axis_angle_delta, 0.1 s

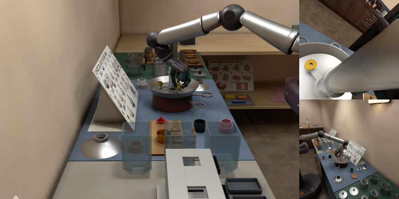R 516 -333 124, 0 0 -100, -98 22 0, 19, tips 15 29 124, 24 62 125, 7 63 125, -10 43 56, -22 41 51. Base. Camera 657 1063 642, 0 -92 -39, -100 1 -1

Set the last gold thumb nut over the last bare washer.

position: 0.1 0.1 0.0; rotation: -0.16 0.00 0.99 18.2; gripper: 2.5; thumb: 0.0 -0.4 0.0; index: 0.0 0.4 0.0; middle: 0.0 0.4 0.0; ring: 0.0 -0.1 0.0; little: 0.1 -0.1 0.1
base: 0.0 0.0 0.0
